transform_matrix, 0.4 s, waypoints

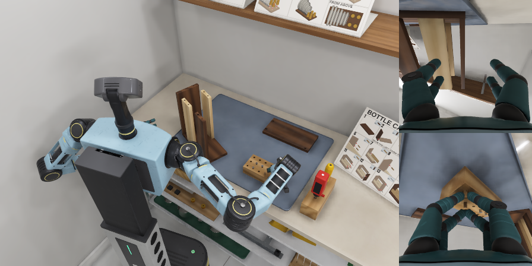R 302 -518 75, 43 25 -87, -49 87 0, 3, tips 19 -9 131, 19 10 132, -19 5 130, -19 -6 130. L 363 89 118, 81 -59 0, 59 81 0, 86, tips 19 51 131, 19 -51 131, -19 -51 131, -19 51 131. Base. Camera -655 -645 1291, 63 32 -71, 37 -92 -8
right matrix: -0.755 -0.491 0.435 0.302 -0.424 0.871 0.247 -0.518 -0.500 0.002 -0.866 0.075; gripper: 0.003; thumb: 0.019 -0.009 0.131; index: 0.019 0.010 0.132; middle: -0.019 0.005 0.130; ring: -0.019 -0.006 0.130
left matrix: 0.001 0.591 0.807 0.363 -0.001 0.807 -0.591 0.089 -1.000 0.000 0.002 0.118; gripper: 0.086; thumb: 0.019 0.051 0.131; index: 0.019 -0.051 0.131; middle: -0.019 -0.051 0.131; ring: -0.019 0.051 0.131
base: 0.000 0.000 0.000

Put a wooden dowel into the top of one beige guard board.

right matrix: -0.754 -0.492 0.435 0.302 -0.425 0.871 0.247 -0.519 -0.501 0.001 -0.866 0.084; gripper: 0.000; thumb: 0.019 0.000 0.128; index: 0.019 -0.004 0.125; middle: -0.019 -0.006 0.125; ring: -0.019 0.005 0.125
left matrix: 0.000 0.591 0.807 0.363 0.000 0.807 -0.591 0.088 -1.000 0.000 0.000 0.118; thumb: 0.019 0.052 0.132; index: 0.019 -0.052 0.131; middle: -0.019 -0.052 0.131
